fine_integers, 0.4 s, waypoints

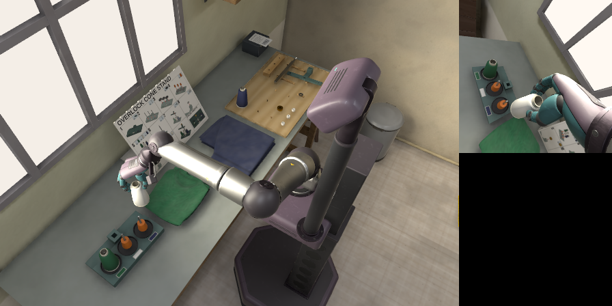R 501 368 281, 0 -1 -100, 81 59 0, 35, tips 15 20 124, 24 70 126, 6 71 125, -10 42 56, -22 42 51. Base. Camera -130 773 1363, 33 -51 -79, -84 -54 1
50067,36796,28126,14235,27964,-79,3515,1484,2041,12435,2381,7034,12573,605,7079,12501,-1009,4226,5604,-2173,4162,5088,0,0,0

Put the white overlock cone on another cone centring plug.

49617,47327,26621,12779,28662,-45,2017,1592,3775,12082,2256,6073,12372,600,6319,12236,-1022,4249,5578,-2103,4084,5172,3,-12,0
